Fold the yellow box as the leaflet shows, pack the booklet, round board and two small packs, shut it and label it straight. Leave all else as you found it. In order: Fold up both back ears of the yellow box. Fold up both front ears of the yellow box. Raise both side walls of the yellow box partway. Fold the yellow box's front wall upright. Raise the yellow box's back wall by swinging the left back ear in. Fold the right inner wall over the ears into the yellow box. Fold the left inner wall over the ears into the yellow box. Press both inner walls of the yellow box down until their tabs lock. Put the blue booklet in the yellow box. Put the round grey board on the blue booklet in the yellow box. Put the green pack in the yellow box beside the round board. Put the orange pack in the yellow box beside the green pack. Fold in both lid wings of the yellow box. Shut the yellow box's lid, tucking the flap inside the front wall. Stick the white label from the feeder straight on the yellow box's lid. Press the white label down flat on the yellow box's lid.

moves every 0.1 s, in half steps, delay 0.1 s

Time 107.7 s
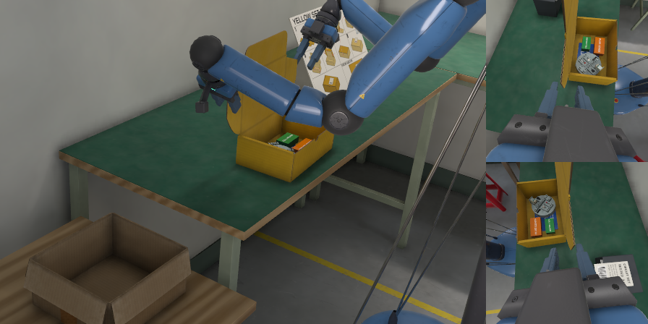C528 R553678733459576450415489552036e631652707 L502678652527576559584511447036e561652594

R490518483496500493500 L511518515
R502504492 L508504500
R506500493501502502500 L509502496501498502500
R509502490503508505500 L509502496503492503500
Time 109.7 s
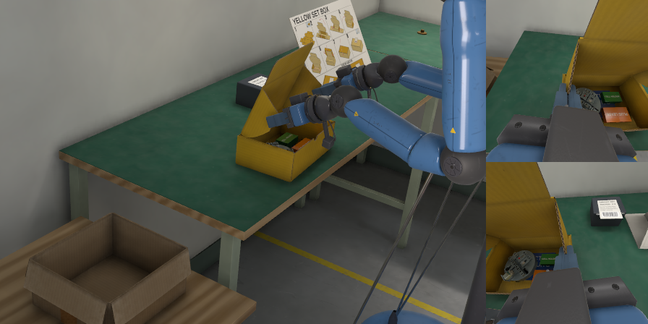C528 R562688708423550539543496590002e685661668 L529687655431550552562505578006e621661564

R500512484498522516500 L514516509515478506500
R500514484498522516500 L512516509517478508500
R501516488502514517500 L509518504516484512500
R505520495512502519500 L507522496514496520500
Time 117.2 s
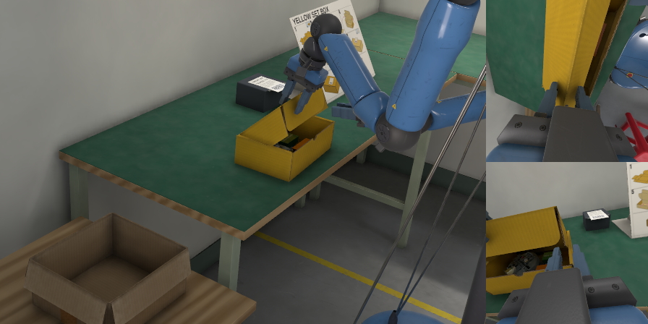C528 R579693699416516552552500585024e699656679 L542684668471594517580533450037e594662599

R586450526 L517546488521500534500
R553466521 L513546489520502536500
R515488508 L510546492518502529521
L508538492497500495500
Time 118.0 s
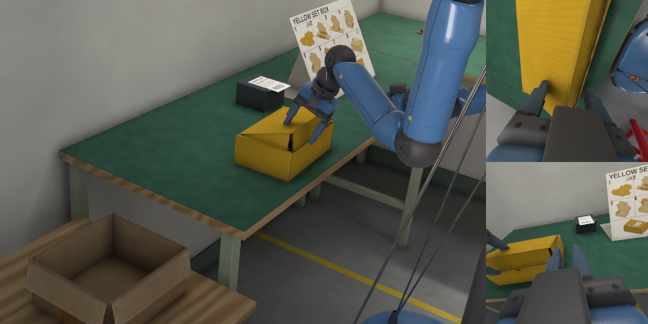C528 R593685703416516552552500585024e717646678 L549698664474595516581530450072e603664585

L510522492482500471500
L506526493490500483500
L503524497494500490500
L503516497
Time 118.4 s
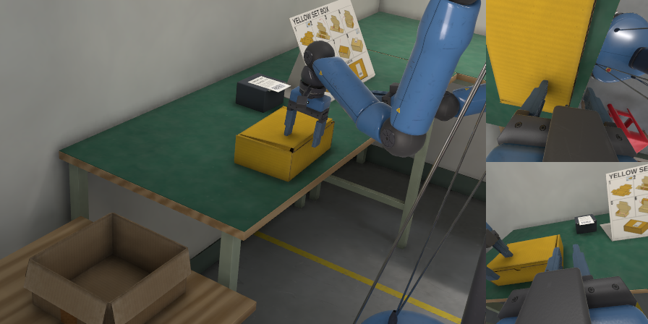C528 R593685703416516552552500585024e716646678 L551703663494600504584507447072e597663595

L500508498499500498500
hold
hold
R480512522480510499500 L502478499
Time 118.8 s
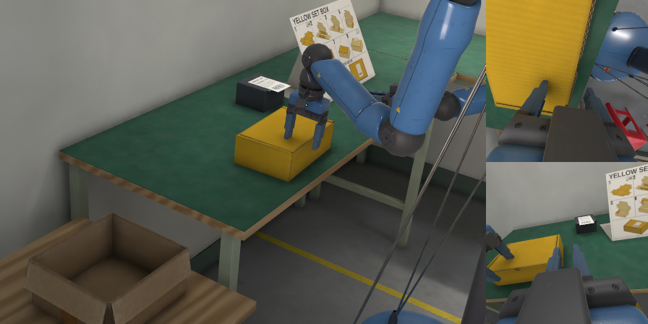C528 R593685703416516552552500585024e716646678 L551704663495600503584506447072e596663595

R461522544461518499500 L507454496
R453522551456520502503 L507450496
R455522553454518506500 L503472497
R454522557452516511500
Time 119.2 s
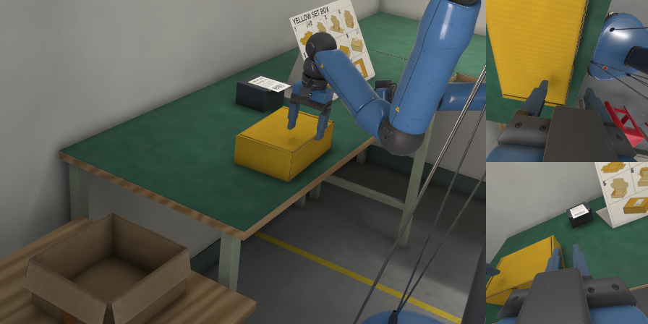C528 R585689712423530556562523575024e709651667 L553696662495600503584506447072e596663596

R454520557453516516500
R456520555455514518500
R457522554454512520500
R457520554456510521500
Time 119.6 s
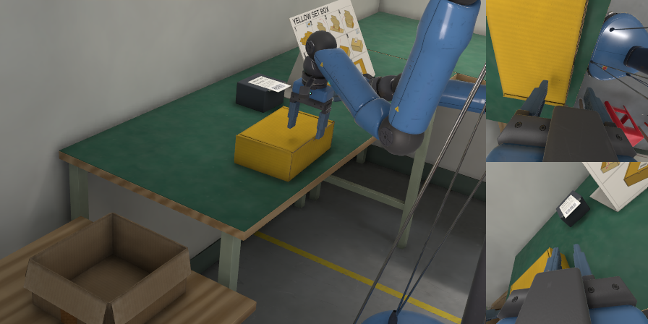C528 R575694725424539552565554553027e692658660 L552696662495600503584505447072e596663596

R459518554460506523500
R461518554462504524500
R461518554461506526500
R460516556462506530500
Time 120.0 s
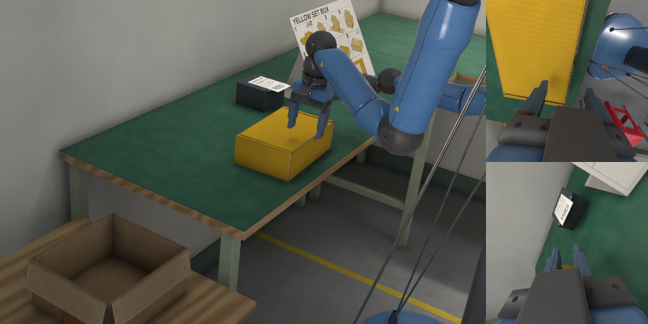C528 R566698738419540544555578530027e677662662 L552696662495600503584506447072e596663596

R462514557463506535500
R462512557463506536500
R464514555463504536500
R464514555465504535500
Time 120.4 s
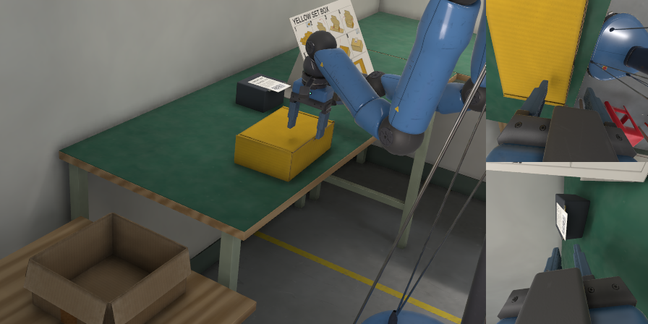C528 R557702751412529538532595503027e664664671 L552696662495600503584506447072e596663596

R475508544473504527500
hold
hold
R501498496500500500500
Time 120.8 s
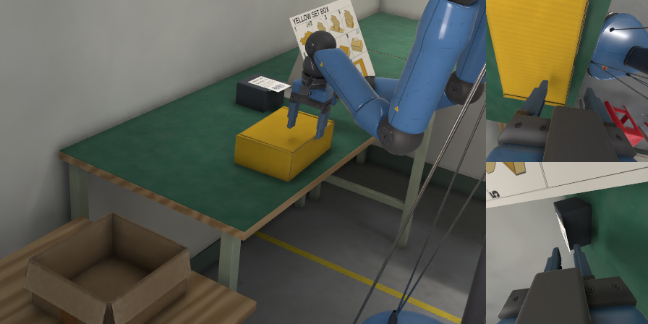C528 R553704758409520536517598488027e656664680 L552696662495600503584505447072e596663596

hold
hold
R485502511
R465504525
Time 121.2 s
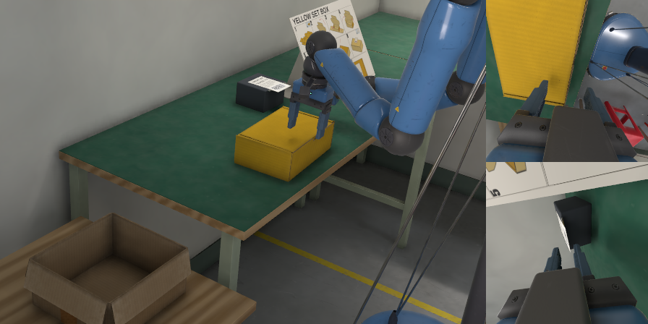C528 R553704758409520536517598488027e656664680 L552696662495600503584506447072e596663596

R458504529
R463504526500500500494
R476504517
R490502506
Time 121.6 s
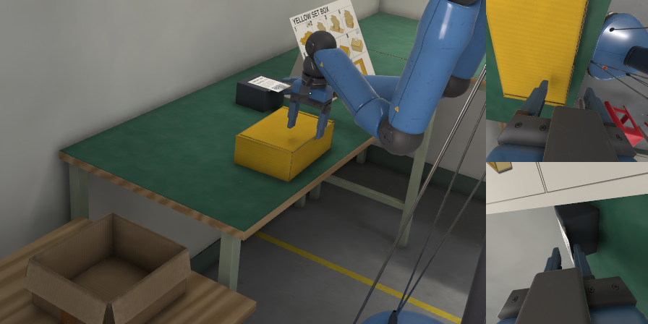C528 R544704764409520536516598488027e649662688 L552696662495600503584505447072e596663596

hold
R500498500
R500498500500500500494
hold
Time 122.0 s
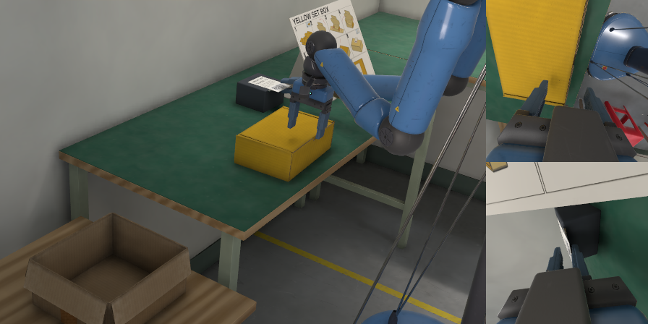C528 R544705764409520536517598488021e647662689 L552696662495600503584506447072e596663596

R500500500500500500495
hold
R502500500500500500497
hold
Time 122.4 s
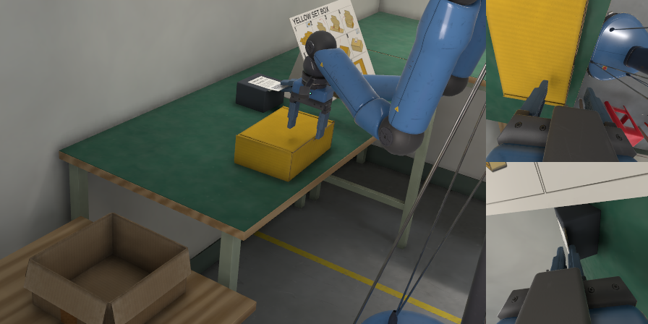C528 R544705764409520536517598488004e647662689 L552696662495600503584505447072e596663596

R500498500500500500497
hold
hold
hold
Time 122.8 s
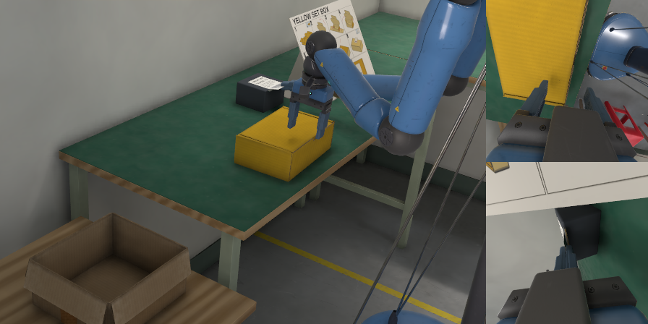C528 R544705764409520536517598488000e647662689 L552696662495600503584505447072e596663596

hold
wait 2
R503482497499500498500
R506466493497500495500
R511464490494498492500
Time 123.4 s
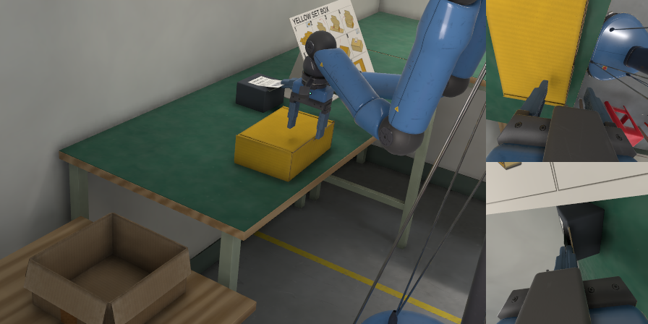C528 R544702764409522536518597487000e648662688 L552696662495600503584505447072e596663596

R511460490491498488500
R512462491489500485500
R512460493487500485500
R515450489485500478500
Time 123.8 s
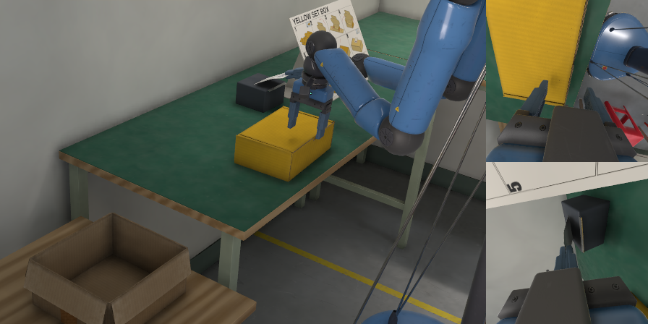C528 R547694762411533533527594480000e652663685 L553696662495600503584506447072e596663596

R520440486482500473500
R516460492488502483500
hold
hold
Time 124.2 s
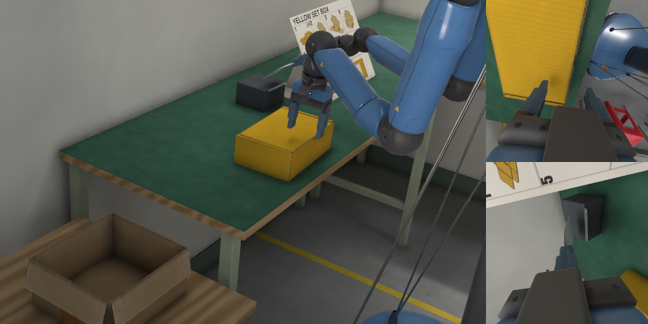C528 R550684760417548530540587471000e652663684 L552696662495600503584505447072e596663596

hold
R499498459500498500500 L445490506500500500480
R501498416 L393478510500498498500
R502498402500498500500 L374474510499498498500
